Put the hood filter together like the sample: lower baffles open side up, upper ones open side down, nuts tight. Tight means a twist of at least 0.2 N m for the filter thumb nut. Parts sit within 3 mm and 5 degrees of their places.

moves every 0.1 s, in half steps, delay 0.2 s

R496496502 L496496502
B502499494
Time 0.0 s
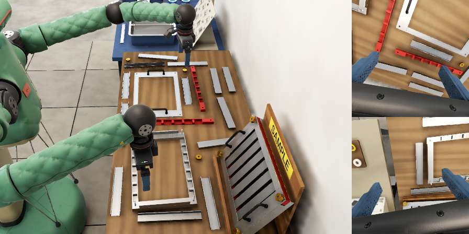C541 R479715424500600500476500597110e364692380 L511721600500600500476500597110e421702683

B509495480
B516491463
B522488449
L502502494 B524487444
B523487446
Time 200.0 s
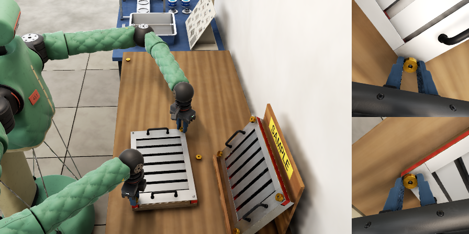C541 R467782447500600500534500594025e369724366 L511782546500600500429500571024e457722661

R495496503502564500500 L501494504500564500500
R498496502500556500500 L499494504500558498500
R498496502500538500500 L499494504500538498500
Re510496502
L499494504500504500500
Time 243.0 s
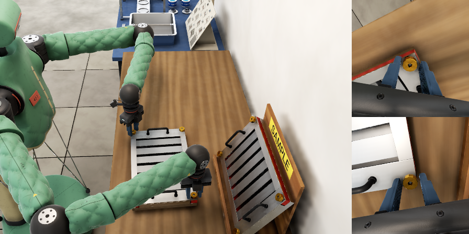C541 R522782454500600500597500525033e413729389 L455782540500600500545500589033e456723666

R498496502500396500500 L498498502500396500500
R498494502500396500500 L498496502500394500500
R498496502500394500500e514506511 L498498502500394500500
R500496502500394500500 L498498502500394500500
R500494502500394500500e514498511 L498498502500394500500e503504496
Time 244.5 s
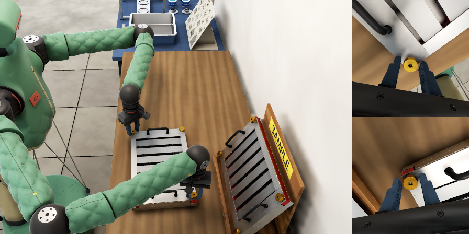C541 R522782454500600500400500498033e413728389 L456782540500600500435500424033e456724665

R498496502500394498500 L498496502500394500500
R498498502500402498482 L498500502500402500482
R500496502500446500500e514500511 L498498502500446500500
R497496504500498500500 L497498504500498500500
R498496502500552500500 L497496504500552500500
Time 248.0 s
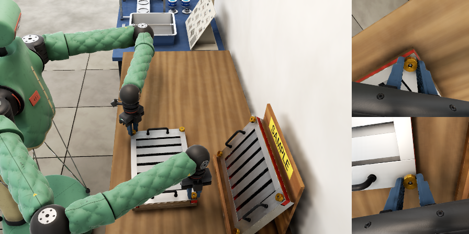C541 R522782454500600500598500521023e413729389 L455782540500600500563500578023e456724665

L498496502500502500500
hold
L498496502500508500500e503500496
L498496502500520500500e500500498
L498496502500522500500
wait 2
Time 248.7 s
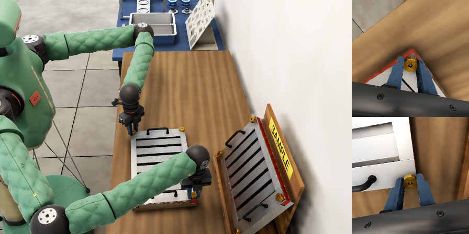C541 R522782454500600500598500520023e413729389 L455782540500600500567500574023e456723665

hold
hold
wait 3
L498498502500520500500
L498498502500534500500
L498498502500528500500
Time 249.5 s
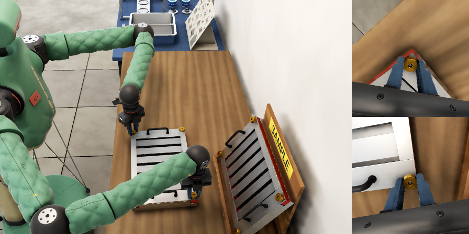C541 R522782454499600500598500520023e413729389 L455782540500600500572500570023e456723665

hold
hold
hold
hold
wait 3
R498496502
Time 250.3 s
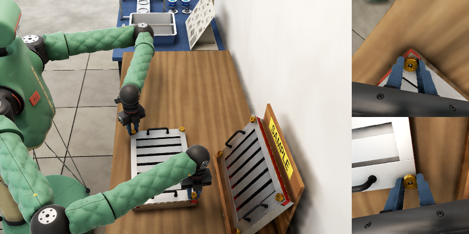C541 R522782454499600500598501520023e413729389 L455782540500600501581500559023e456723665

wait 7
R498496502500500500514 L497500504498502500514
R498496502500500500511 L497500504498502500511
L497500504500502500500
hold
R498492502 L500492502
R500476502 L500476502
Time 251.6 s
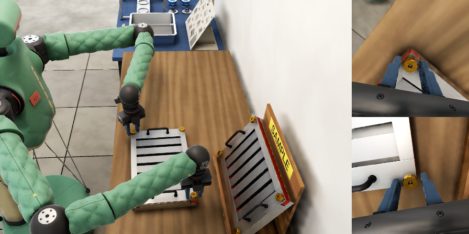C541 R522782454499600500598500520034e413729389 L455782540500600500581500558034e456723666

R500454502500502498511 L498456502500500500511
R498430498 L497432505
R498414489 L495416513
R501410474e511472506 L494410529
R505418456e505470505 L492420549
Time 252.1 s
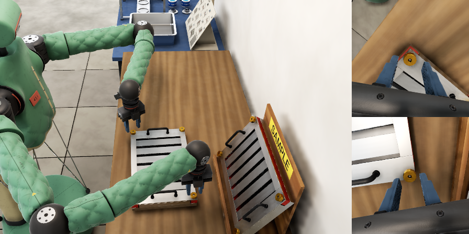C541 R522774454500600500598500519034e413727389 L455774540500600500582500558045e455719666

R507448436 L490448569
R507476426 L488478579
R507492436 L491492567e470502557
R503498456 L493498546
R500498480 L496498522
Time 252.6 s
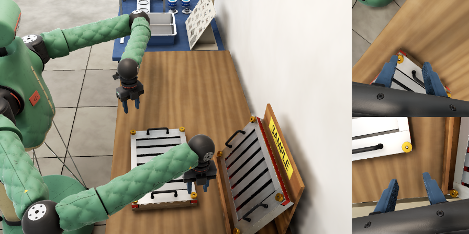C541 R524758440500600501598500519045e410721386 L454758554500600500582500558045e449711679

hold
hold
hold
hold
hold
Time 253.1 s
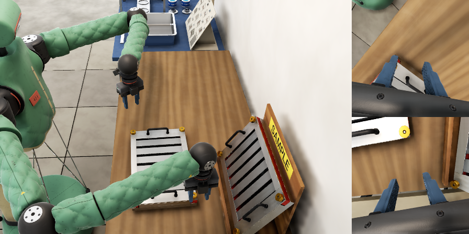C541 R525758434500600501598500519045e408721385 L453758559500600500582500558045e446711685

R497494504
hold
hold
hold
hold
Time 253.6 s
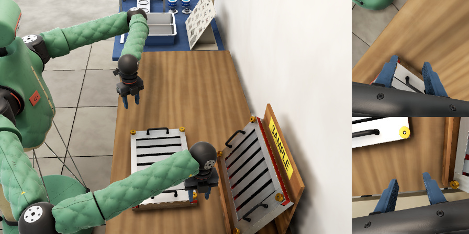C541 R525758434500600501598500519045e408721385 L453758559500600500582500558045e446711685

hold
hold
hold
hold
hold
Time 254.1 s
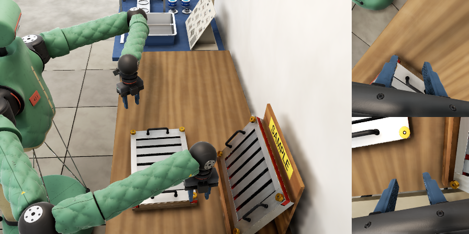C541 R525758434500600501598500519045e408721385 L453758559500600500582500558045e446711685

done
